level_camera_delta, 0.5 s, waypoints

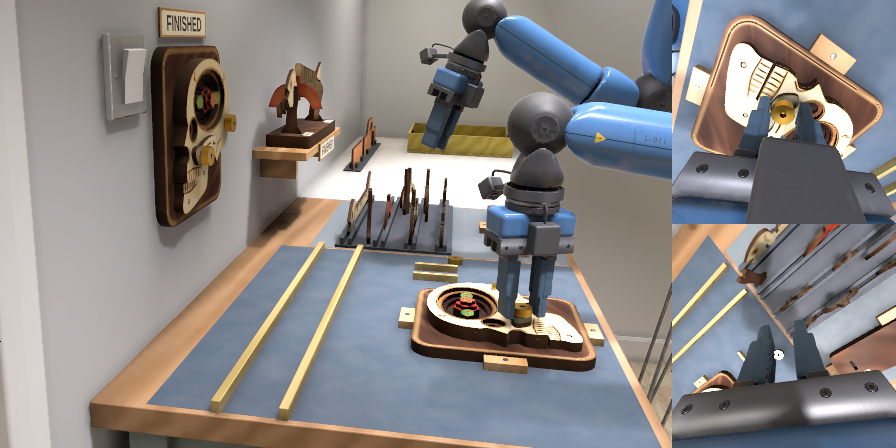R 181 175 1268, -31 95 4, 60 16 79, 24. L 240 317 832, 0 100 0, -98 0 -20, 31. Camera 371, 1 25 97, 100 -3 0

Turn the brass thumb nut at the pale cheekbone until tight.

L500500500501387500500
